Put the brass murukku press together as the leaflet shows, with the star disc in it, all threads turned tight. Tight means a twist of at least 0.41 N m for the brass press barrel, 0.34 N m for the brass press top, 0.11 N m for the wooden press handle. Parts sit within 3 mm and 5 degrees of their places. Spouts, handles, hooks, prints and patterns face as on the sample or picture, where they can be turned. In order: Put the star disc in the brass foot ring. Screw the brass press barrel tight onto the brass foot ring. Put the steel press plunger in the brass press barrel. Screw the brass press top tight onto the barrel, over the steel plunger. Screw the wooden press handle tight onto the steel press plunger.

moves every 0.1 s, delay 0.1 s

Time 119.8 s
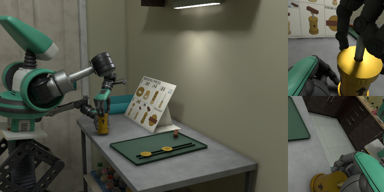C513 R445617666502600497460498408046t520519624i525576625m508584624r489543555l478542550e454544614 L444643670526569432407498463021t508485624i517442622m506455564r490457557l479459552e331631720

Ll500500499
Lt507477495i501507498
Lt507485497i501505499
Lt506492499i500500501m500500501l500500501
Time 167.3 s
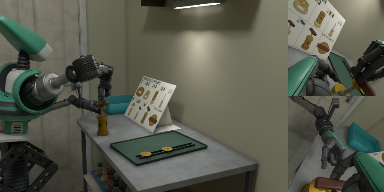C513 R442600660500600500474500596022t507527623i521561625m509566626r490543556l478541551e444541554 L437613674538515409408499461014t515472624i515430626m506456573r491460565l479461558e315630716

R500470500t506494501m499505500r500498506l501498505 L497500506t500504500m500500501l500500501
R500470500i501504500l501498504
R500477500m497500499r500500504l500500503
R500486500t501500500m498500500r500500502l500500502 L500500500
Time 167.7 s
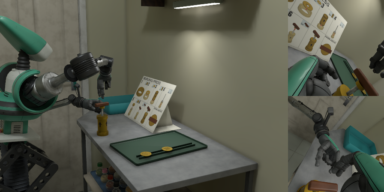C513 R442589660500600500474500596041t514519624i523575625m509575626r490541562l478539556e442538554 L435613677538515409408499461024t515480625i515425626m506456574r491460565l479461559e313629718

R499493500r500500502l500500502
Rt501500500r500500502
Rr500500502
hold
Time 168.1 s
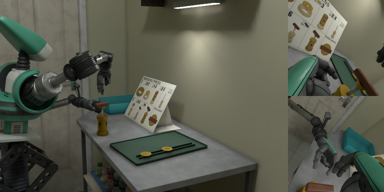C513 R442585660500600500474500596041t514519624i523575625m507575626r490541565l478539559e442537554 L435613677538514409408499461024t515480625i515425626m506456574r491460566l479461560e313629718

Rr500499501
hold
hold
hold
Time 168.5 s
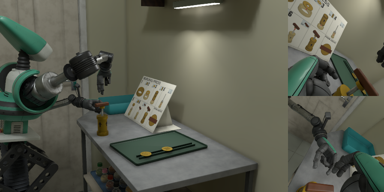C513 R442585660500600500474500596041t515519624i523575625m507575626r490540566l478539559e442537554 L435613677538514409408499461024t515480625i515425626m506456574r491460566l479461560e313629718

hold
hold
hold
hold
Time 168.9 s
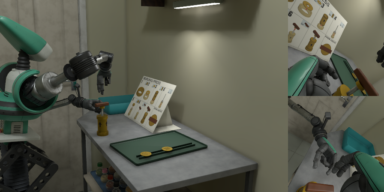C513 R442585660500600500474500596041t515519624i523575625m507575626r490540566l478539559e442537554 L435613677538514409408499461024t515480625i515425626m506456574r491460566l479461560e313629718

done
